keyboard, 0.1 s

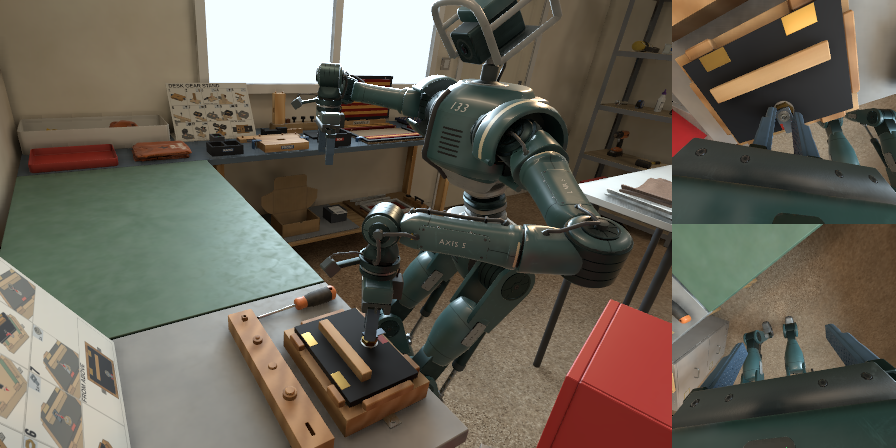R -7 322 1133, 0 100 0, -19 0 98, 110. L 98 490 601, 0 100 -1, 6 1 100, 23. Base. Camera 1376, 3 43 90, 100 -7 0

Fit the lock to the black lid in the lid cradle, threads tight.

L> r1 z2
